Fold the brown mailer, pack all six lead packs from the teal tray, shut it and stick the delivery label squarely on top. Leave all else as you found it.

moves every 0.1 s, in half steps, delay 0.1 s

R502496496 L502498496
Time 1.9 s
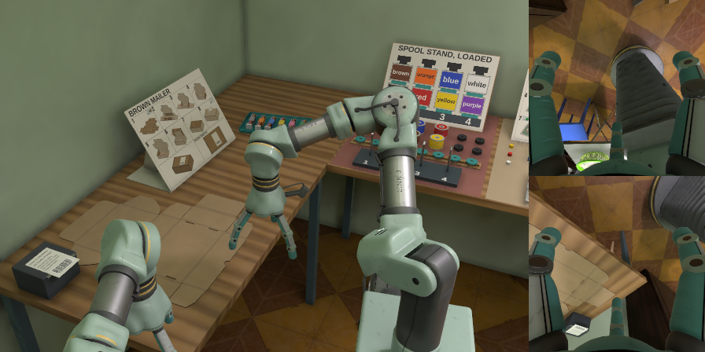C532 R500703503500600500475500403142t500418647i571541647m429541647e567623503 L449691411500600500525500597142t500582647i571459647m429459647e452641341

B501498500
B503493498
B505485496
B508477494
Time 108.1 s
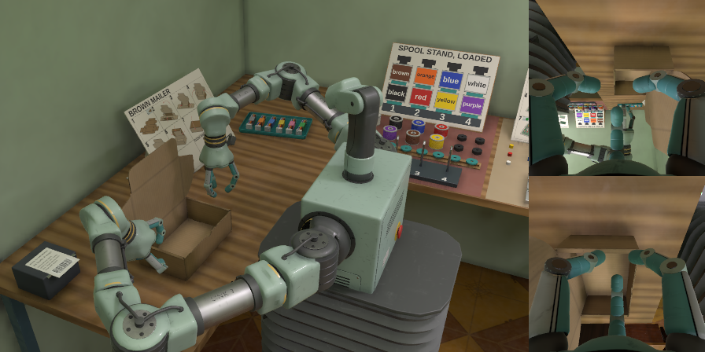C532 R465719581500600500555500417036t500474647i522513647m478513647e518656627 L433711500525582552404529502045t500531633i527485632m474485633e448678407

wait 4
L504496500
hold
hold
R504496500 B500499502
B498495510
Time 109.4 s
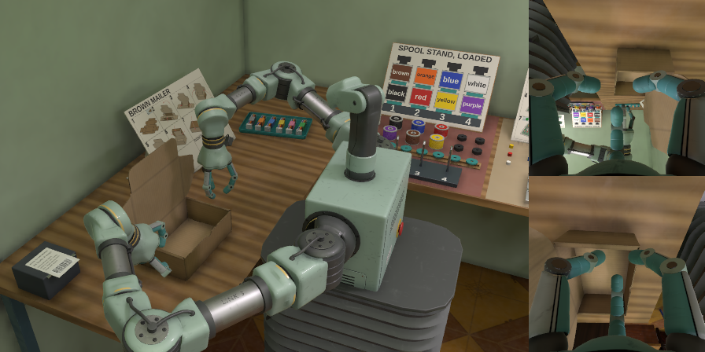C532 R464719578500600500560500420036t500474647i522513647m478513647e515655628 L437711496523582553404529496045t500531633i527485632m474485633e456678404

B488464569
B488460576
B487458581
B487456584
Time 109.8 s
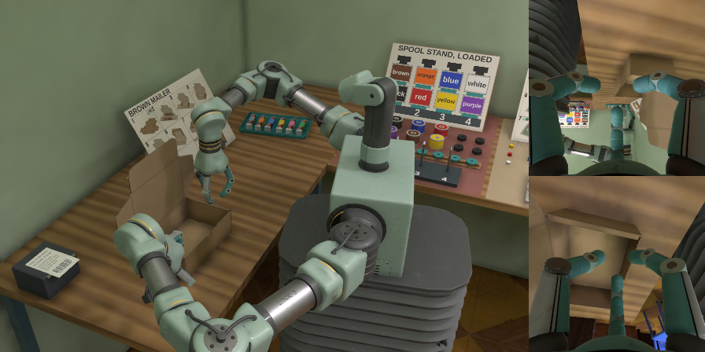C532 R462719571500600500573500432036t500474647i522513647m478513647e503655629 L450711486513582556406529479045t500531633i527485632m474485633e485678399

R501500503 B486456584
B487457582
B487460578
B489463571
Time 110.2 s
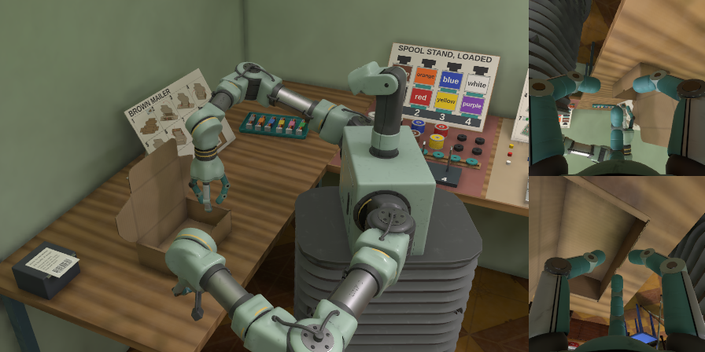C532 R460719562500600500587500451036t500474647i522513647m478513647e487655627 L468711476499582557414529458045t500531633i527485632m474485633e522678399

B490468563
B491473553
B492479541
B495485528
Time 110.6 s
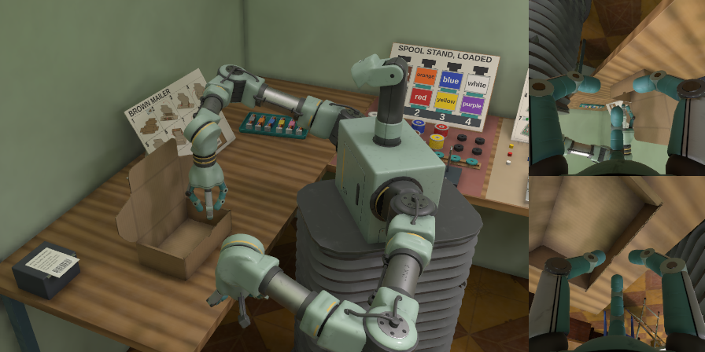C532 R460719554500600500594500467036t500474647i522513647m478513647e475656623 L484711471489582556423529443045t500531633i527485632m474485633e551678405

B497493514
hold
hold
hold
